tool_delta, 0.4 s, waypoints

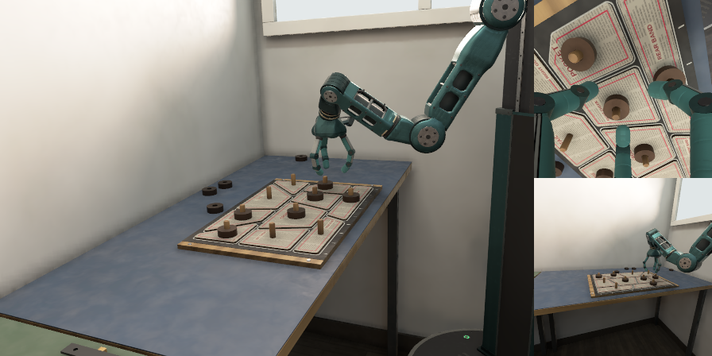R 159 365 1377, 0 100 0, 17 0 -98, 63, tips 0 -40 153, 35 20 152, -35 20 153. Base. Camera 1287, -2 27 96, 100 6 0

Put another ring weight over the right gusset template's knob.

R498502501500500500501i500500500m499500500 B432505411
